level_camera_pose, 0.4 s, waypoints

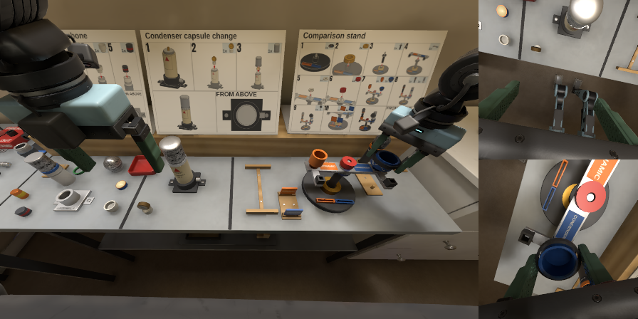R 374 307 268, 0 100 0, -59 0 80, 58. L -195 203 169, 0 100 0, 100 0 -2, 110. Base. Head 1 49. Camera 465, 0 75 66, 100 0 0
R594577317500600500441500580058 L451551292500600500600500498110 B500500500 E500500

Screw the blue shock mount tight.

R594577317500600500531500595052 E501500
